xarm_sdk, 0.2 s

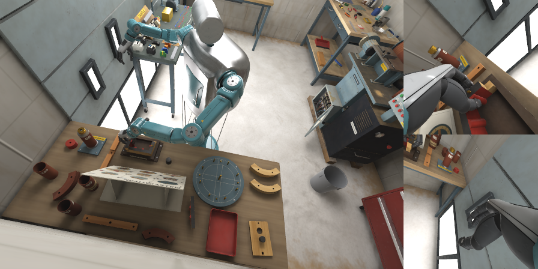R 382 -460 1061, 0 -1 -100, 98 17 0, 45, tips 15 17 125, 21 77 126, 4 77 125. L 572 77 924, -3 6 -100, -77 64 6, 20, tips 15 -26 125, 21 -61 125, 4 -61 125. Base. Camera 577 704 1877, -36 -42 -83, -86 50 11
right.set_servo_cartesian([381.6, -459.6, 1060.9, -179.8, 0.3, 99.9])
right.set_gripper_position(395)
right.move_thumb(15.3, 17.0, 124.8)
right.move_index(21.3, 76.5, 126.1)
right.move_middle(3.7, 76.6, 125.4)
left.set_servo_cartesian([572.2, 77.3, 924.3, 176.7, 1.6, -129.8])
left.set_gripper_position(178)
left.move_thumb(14.8, -26.2, 124.6)
left.move_index(20.8, -61.0, 125.1)
left.move_middle(3.8, -61.5, 124.7)
base.move(0.0, 0.0, 0.0)

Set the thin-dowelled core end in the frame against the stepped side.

right.set_servo_cartesian([381.2, -459.7, 1061.4, -179.8, 0.3, 99.9])
right.set_gripper_position(398)
right.move_thumb(15.5, 17.0, 124.8)
right.move_index(21.3, 76.6, 126.0)
right.move_middle(3.8, 76.7, 125.4)
left.set_servo_cartesian([572.5, 80.2, 917.2, 180.8, -0.7, -129.8])
left.set_gripper_position(49)
left.move_thumb(17.4, -44.1, 120.1)
left.move_index(20.3, -48.8, 120.7)
left.move_middle(4.2, -57.4, 123.1)
base.move(0.0, 0.2, 0.0)
